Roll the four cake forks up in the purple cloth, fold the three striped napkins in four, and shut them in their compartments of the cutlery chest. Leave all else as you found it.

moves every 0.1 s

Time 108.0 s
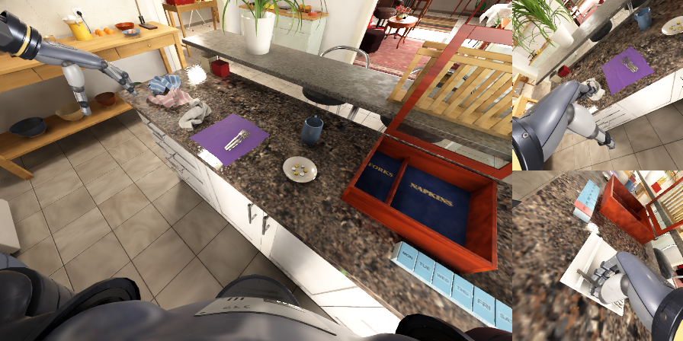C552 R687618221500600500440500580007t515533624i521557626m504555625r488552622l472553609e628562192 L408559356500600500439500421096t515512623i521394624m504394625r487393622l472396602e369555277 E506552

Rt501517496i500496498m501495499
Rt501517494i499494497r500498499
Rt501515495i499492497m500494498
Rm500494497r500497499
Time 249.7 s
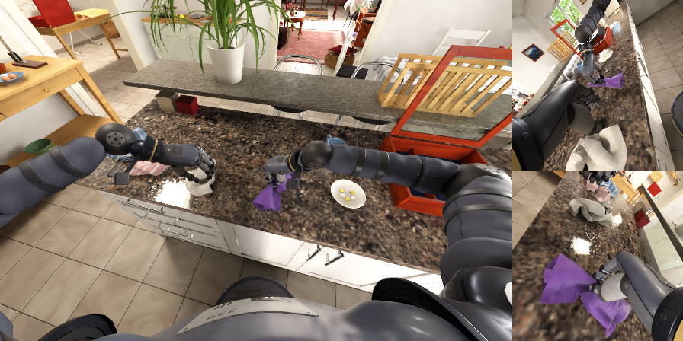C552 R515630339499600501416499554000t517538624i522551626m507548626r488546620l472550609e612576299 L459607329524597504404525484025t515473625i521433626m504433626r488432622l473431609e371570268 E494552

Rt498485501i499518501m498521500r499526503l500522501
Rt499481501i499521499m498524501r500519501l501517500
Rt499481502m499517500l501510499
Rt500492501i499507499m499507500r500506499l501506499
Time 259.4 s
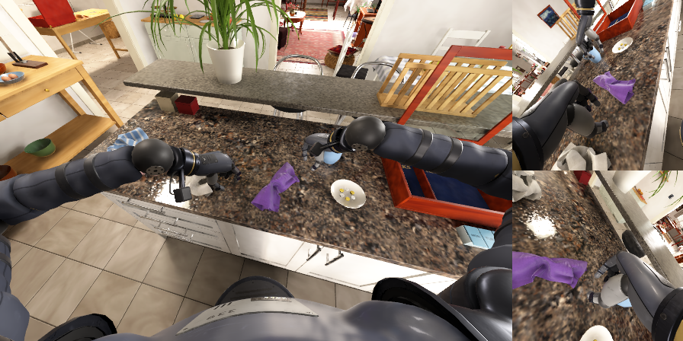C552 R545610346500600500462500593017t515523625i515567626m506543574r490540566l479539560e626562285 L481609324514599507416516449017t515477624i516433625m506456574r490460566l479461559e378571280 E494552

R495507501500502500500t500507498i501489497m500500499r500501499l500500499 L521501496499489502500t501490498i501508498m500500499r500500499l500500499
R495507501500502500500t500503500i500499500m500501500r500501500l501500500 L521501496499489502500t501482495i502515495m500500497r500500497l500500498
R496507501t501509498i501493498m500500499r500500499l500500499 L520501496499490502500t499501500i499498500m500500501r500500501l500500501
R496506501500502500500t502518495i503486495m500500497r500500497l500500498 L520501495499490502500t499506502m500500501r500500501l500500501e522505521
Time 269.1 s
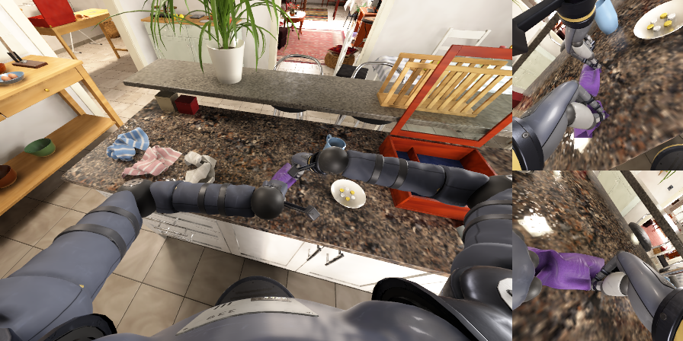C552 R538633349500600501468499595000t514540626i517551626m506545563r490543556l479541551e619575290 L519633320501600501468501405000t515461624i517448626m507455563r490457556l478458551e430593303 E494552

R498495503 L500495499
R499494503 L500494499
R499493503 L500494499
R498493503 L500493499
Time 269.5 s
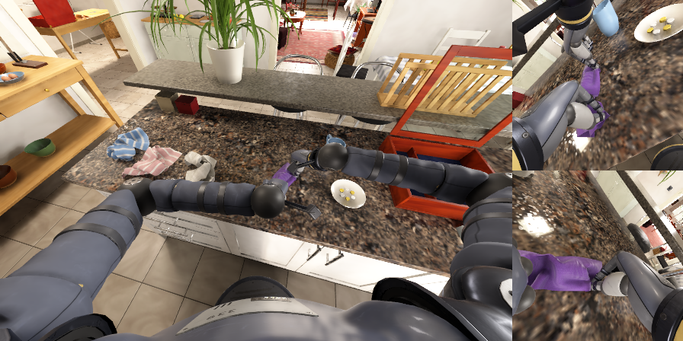C552 R538631351500600501468499595000t514540626i517551626m506545563r490543556l479541551e619574291 L519631319501600501468501405000t515461624i517448626m507455563r490457556l478458551e430593304 E494552

R498493503 L499493499
R498494502 L499494499
R499496501 L500497499
L500499500
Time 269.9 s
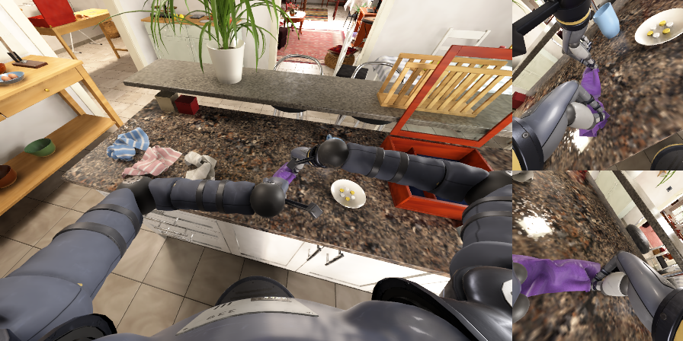C552 R537629352500600501468499595000t514540626i517551626m506545563r490543556l479541551e618573292 L519629319501600501468502405000t515461624i517448626m507455563r490457556l478458551e430592304 E494552

L500500500
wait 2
R499499501500499501500i506468482 L499499500500502500500
R499497503500498501500 L497498500500504500500
R498495504501496500500 L496496500500506500500
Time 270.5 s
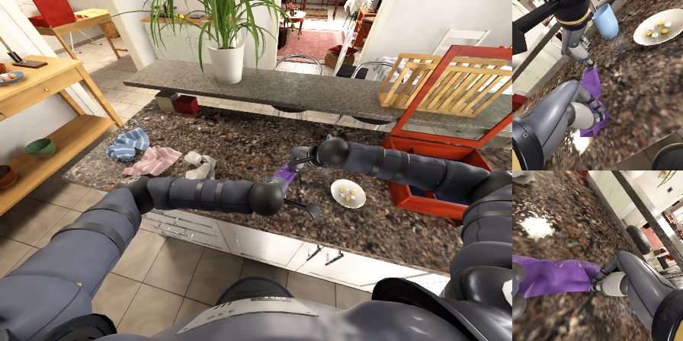C552 R537628352499600501467499594000t514540626i517551626m506545563r490543556l479541551e618573292 L518628319501600501466501406000t515461624i517448626m507455563r490457556l478458551e429591304 E494552

R497494505501495500500 L495494499500508500500
R497493505501495501500 L494493499501509499500
R497493506501495501500 L494494499501509499500
R497493506501494501500 L494494499501510500500e486490500
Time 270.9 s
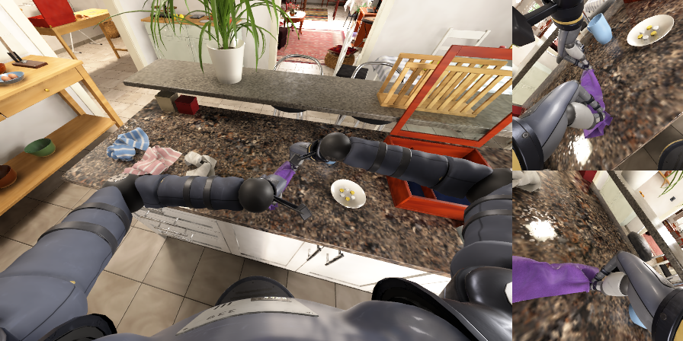C552 R536625354498600503460497591000t514540626i517551625m506545563r490543556l479541551e618572293 L516626319502600502454503411000t515461624i517448626m507455563r490457556l478458551e423589304 E494552

R497493505501494500500 L495494500501510500500e486489501
R497493505501495500500 L494494500500509499500
R497494506501495501500i506469483 L494494499500509499500
R497494506501495501500 L494494499501509500500
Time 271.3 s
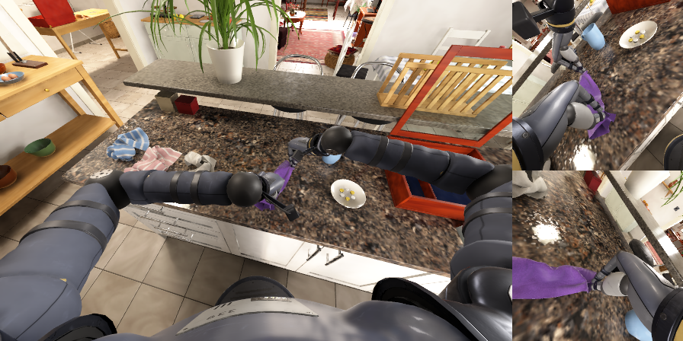C552 R535622357498600504452495588000t512541626i517550625m506545563r490543556l479541551e618570294 L513623319503600503442504419000t515461624i517447626m507455563r490457556l478458551e417585304 E494552

R496494505501495501500 L495495500501509500500
R495494505501495500500 L494495500500509500500
R494495505501495500500 L493495501500509499500
R493496505501496501500 L492495502500509499500
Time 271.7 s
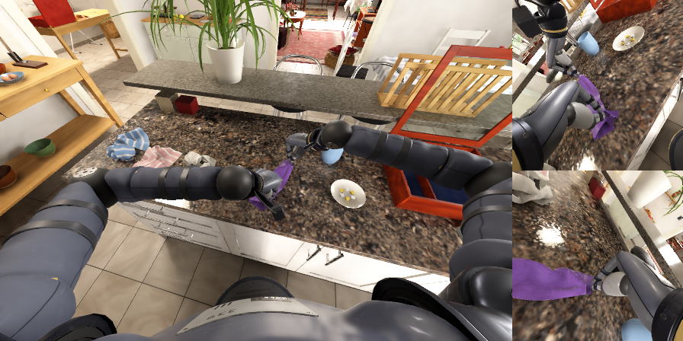C552 R533620359497600505445494584000t512541626i517550625m506545563r490543556l479541551e617570295 L511621319503600503431504427000t516461624i517448626m507455563r490457556l478458551e411582303 E494552

R493496505501496501500 L490495503501509499500
R494495505501496501500 L490495503501509499500
R494495504501496501500 L491495503500509499500
R493496504501496501500 L491495503500509499500
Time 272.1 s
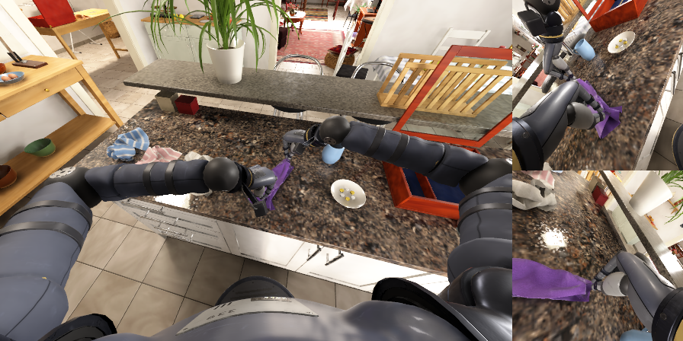C552 R530618362495600506441492580000t512541626i517550625m506545563r490543556l479541551e616569297 L507619320505600503422506438000t516461624i517448626m507455563r490457556l478458551e405579301 E494552

R493496505500497500500 L490495503501509499500
R494496505500497500500 L490495503501509499500
R494496505501496501500 L490495503500510499500
R494496505501496501500 L490495504500510499500e487487495
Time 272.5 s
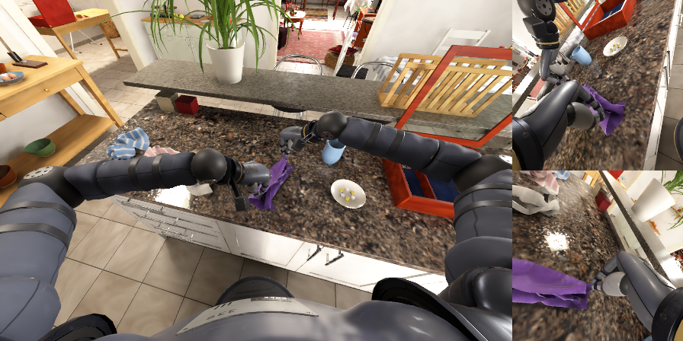C552 R527616364494600507436491577000t512541626i517550625m506545563r490543556l479541551e614569299 L503617322507600504414508449000t516461624i516448626m507455563r490457556l478458551e399575298 E494552

R494495504501496501500 L491495503501509499500e488488495
R495496504501497500500 L493496502501507499500
R496498503501498500500 L495497502500505499500
R498499501 L497498502
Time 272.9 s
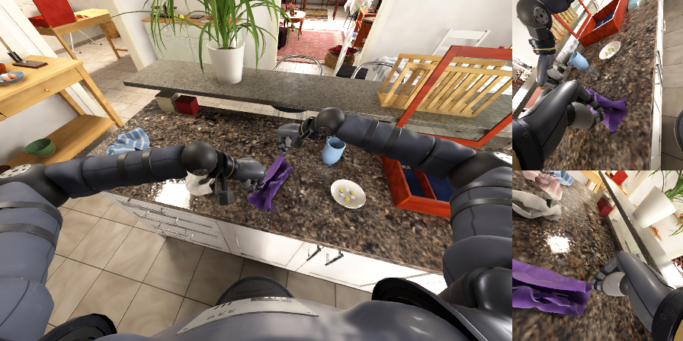C552 R525615366493599507433490574000t511541626i517550625m506545563r490543556l479541551e612569301 L500615323509600504409509459000t516461624i516448626m507455563r490457556l478458551e395571296 E494552

hold
hold
L500500499
hold
hold
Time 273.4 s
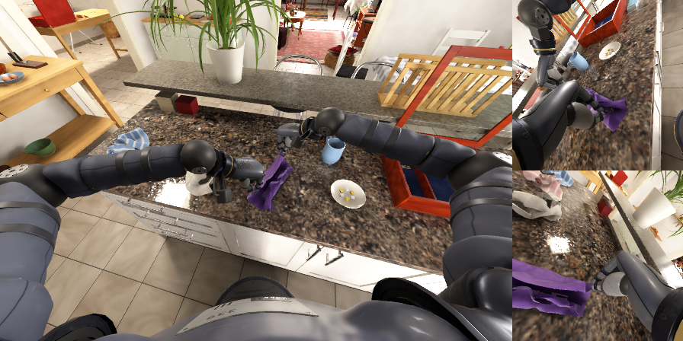C552 R525615366493599508433490573000t511541626i517550625m506545563r490543556l479541551e612569301 L499615323509600503409510459000t516461624i516448626m507455563r490457556l478458551e394571296 E494552

hold
L500501499
hold
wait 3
R500498500 L499498500
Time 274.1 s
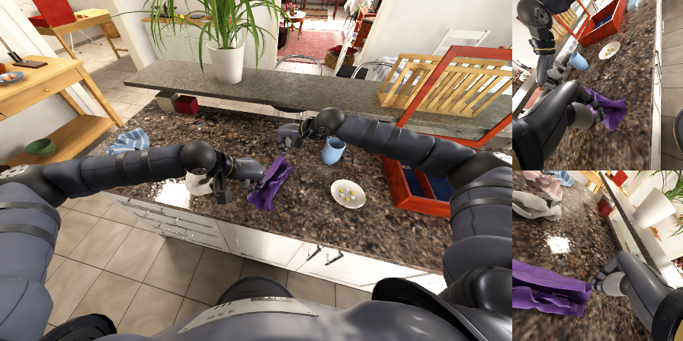C552 R525615366493599508433490573000t511541626i517550625m506545563r490543556l479541551e612569301 L499615323509600503409509459000t516461624i516448626m507455563r490457556l478458551e394571296 E494552

R500497501 L499497500
R499495501 L499495500
R499495501499499500500 L499494499
R500494501 L499494499501500500500
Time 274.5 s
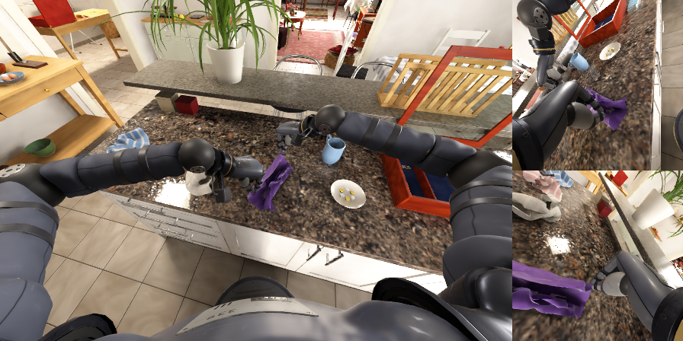C552 R524613366493600507433490573000t511541626i517550625m506545563r490543556l479541551e612568301 L499613323509600503409509459000t516461624i516448626m507455563r490457556l478458551e394570296 E494552

R500494501 L500494499
R500494501 L500494500
R500494502e500493502 L499494499
R500494502e500493502 L499494499
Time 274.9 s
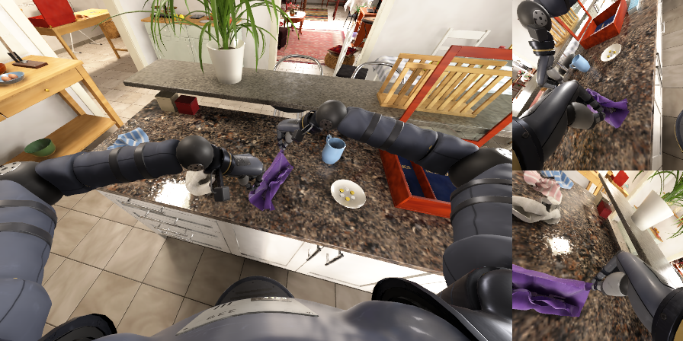C552 R524611367493600507432490573000t511541626i517550625m506545563r490543556l479541551e612566302 L499611322509600504409510460000t516461624i516448626m507455563r490457556l478458551e393569296 E494552

R500494501e500496501 L499494499
R500494501e499498501 L499494499
R500494501 L499494500
R500495501 L500495500
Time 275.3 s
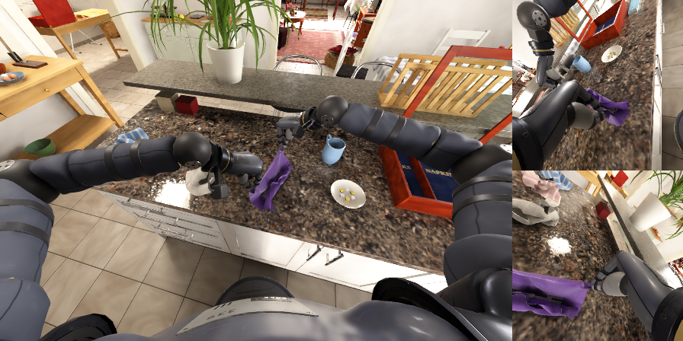C552 R525608367493600507432490573000t511541626i517550625m506545563r490543556l479541551e612565302 L498608322509600504409510460000t516461624i516448626m507455563r490457556l478458551e393568296 E494552

R500496501 L500496500
hold
hold
hold
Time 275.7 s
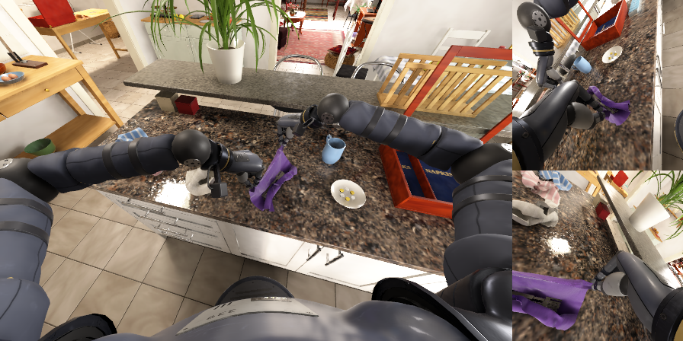C552 R525607367493600507432490573000t511541626i517550625m506545563r490543556l479541551e612565302 L498607322509600504409510460000t516461624i516448626m507455563r490457556l478458551e393567296 E494552

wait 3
R500498500 L500499499
R500497500 L500497499
R500495500 L500495499
R500494500 L500494499
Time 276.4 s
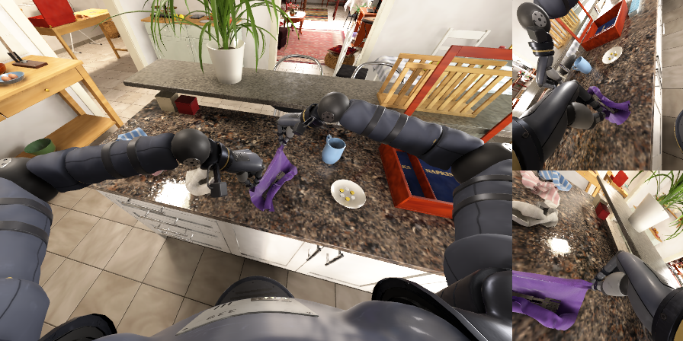C552 R525606367493600507432490573000t511541626i517550625m506545563r490543556l479541551e612565302 L498606322509600504409510460000t516461624i516448626m507455563r490457556l478458551e393567296 E494552

R500494500 L500494498
R501494500 L500494498
R501494500 L500494499
R501493501 L500494499
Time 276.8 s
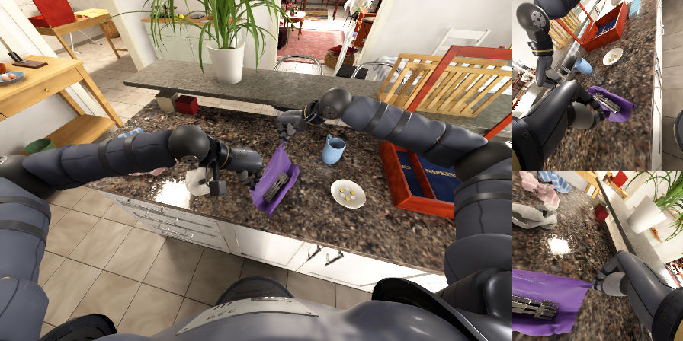C552 R525604368493600507432490573000t511541626i517550625m506545563r490543556l479541551e612564302 L498604321509600504409510459000t516461624i516448626m507455563r490457556l478458551e393565297 E494552

R500493501 L500494498
R500494500 L500493498
R500494500 L500493499
R501493500 L500494499
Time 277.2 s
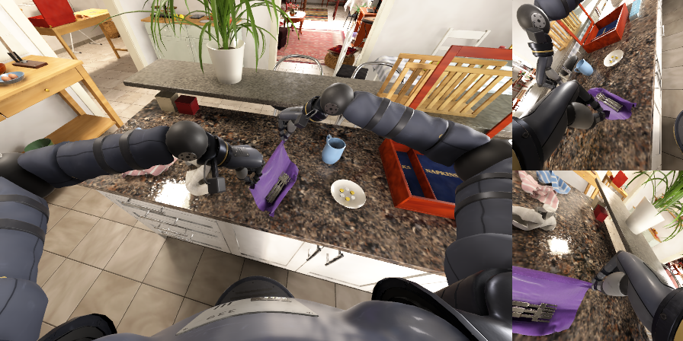C552 R525601368493600507432490573000t511541626i517550625m506545563r490543556l479541551e612563303 L498601321509600504409510459000t516461624i516448626m507455563r490457556l478458551e393564297 E494552

R501494501 L500496498
R500496500501500499500 L500497499
L499498500
R500500500
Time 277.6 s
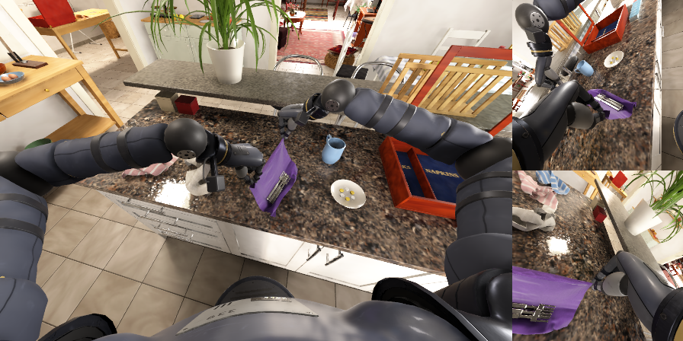C552 R525599368494600508432490573000t511541626i517550625m506545563r490543556l479541551e612562303 L498600321509600504409510459000t516461624i516448626m507455563r490457556l478458551e393563297 E494552

hold
hold
hold
hold
L500499499
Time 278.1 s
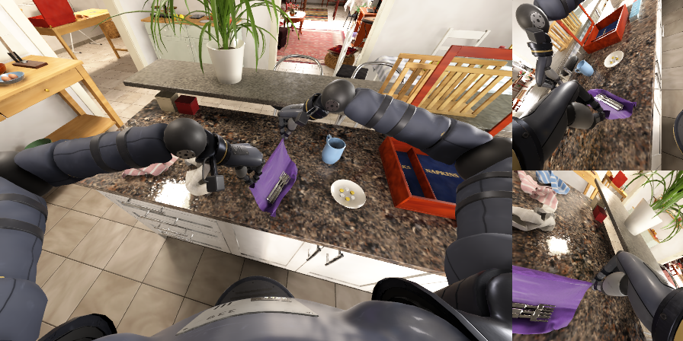C552 R525599368494600508432490573000t511541626i517550625m506545563r490543556l479541551e612562303 L498600321509600504409510459000t516461624i516448626m507455563r490457556l478458551e393563297 E494552

hold
L501499500
hold
hold
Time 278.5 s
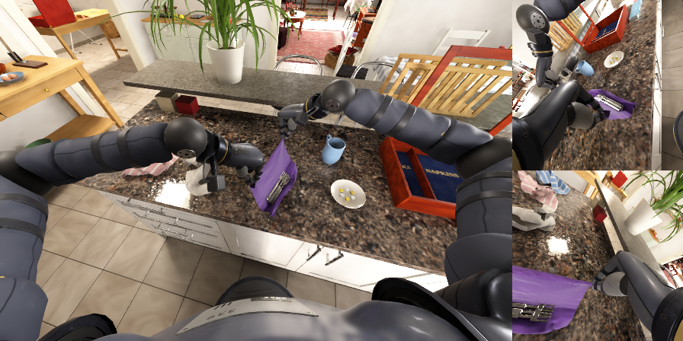C552 R525599368494600508432490573000t511541626i517550625m506545563r490543556l479541551e612562303 L499599321509600504409510460000t516461624i516448626m507455563r490457556l478458551e393563297 E494552

hold
R497501501 L497501500
R494503502 L495502502
R491505504 L492504503
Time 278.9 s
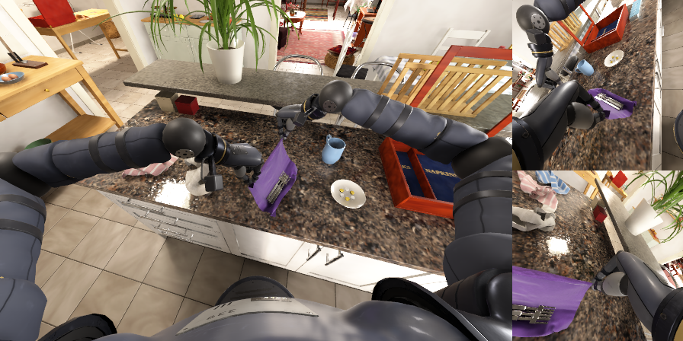C552 R524600369494600508432490573000t511541626i517550625m506545563r490543556l479541551e611562304 L497600321509600504409510460000t516461624i516448626m507455563r490457556l478458551e392563297 E494552

R488505505 L490505504500500499500
R487506506 L489506505
R487506506500500501500 L489506505
R488507506 L489506505
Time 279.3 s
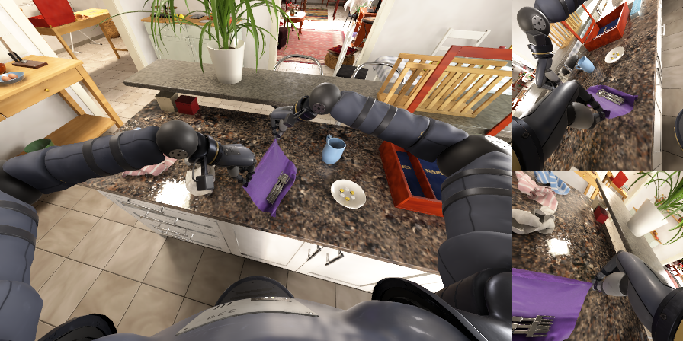C552 R518603371493599507432490573000t511541626i517550625m506545563r490543556l479541551e607564307 L493603323510599504409511460000t516461624i516448626m507455563r490457556l478458551e389565293 E494552

R488507505 L490505505
R488507505 L490505505
R488507505 L489506505
R488508505 L489507504
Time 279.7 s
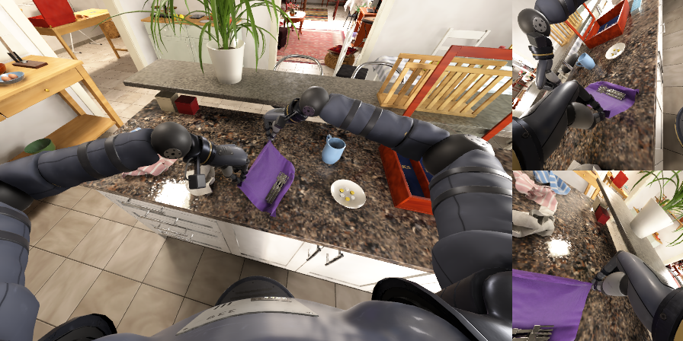C552 R513606374493599507432490573000t511541626i517550625m506545563r490543556l479541551e602566310 L488605326510599504409511460000t516461624i516448626m507455563r490457556l478458551e386566290 E494552

R488508505 L489507504e493499493
R489509504 L490507504
R490510504 L491507504
R490510503 L491508503
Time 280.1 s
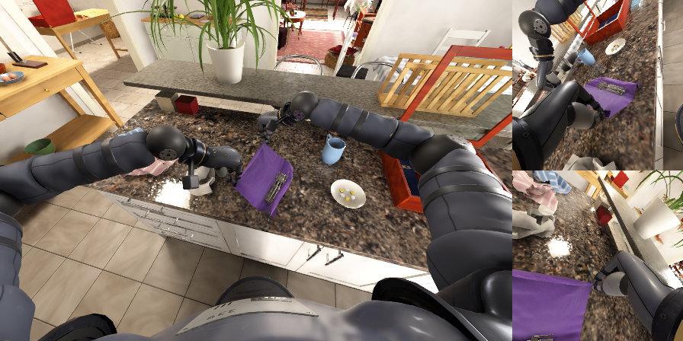C552 R508610376493599507432490573000t511541626i517550625m506545563r490543556l479541551e597568312 L484608327510599504409511460000t516461624i516448626m507455563r490457556l478458551e383566287 E494552

R489510503 L491509503
R489510504 L491509502
R489510504e490501505 L491509502
R490510504 L492509503
